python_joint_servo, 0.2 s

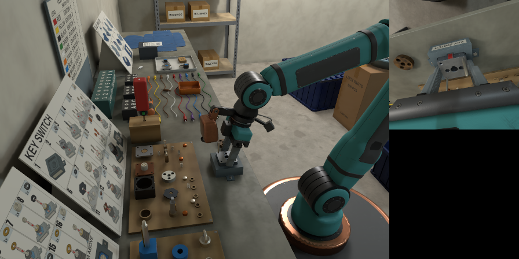R joints 14 -27 135 -1 57 1, 412 -92 39, 25 -7 -97, 27 96 -1, 56. Camera 791 529 596, -34 -77 -54, -91 41 -1
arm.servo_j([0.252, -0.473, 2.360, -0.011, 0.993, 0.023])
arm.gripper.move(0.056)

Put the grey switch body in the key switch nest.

arm.servo_j([0.251, -0.472, 2.360, -0.012, 0.992, 0.024])
arm.gripper.move(0.071)
